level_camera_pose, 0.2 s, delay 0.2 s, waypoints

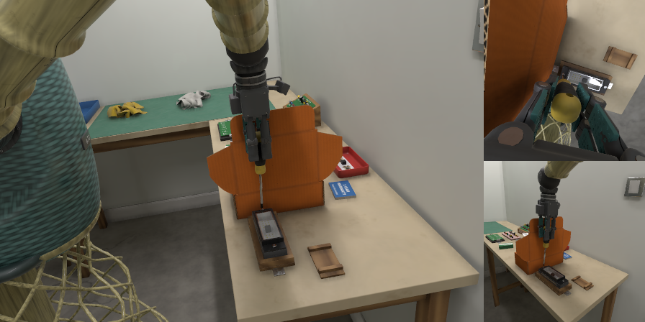R -3 332 774, 0 100 6, 13 6 -99, 31. Camera 549, -5 42 91, 99 12 0
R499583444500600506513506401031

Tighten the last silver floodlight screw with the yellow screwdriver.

R499583444500600506527506404022
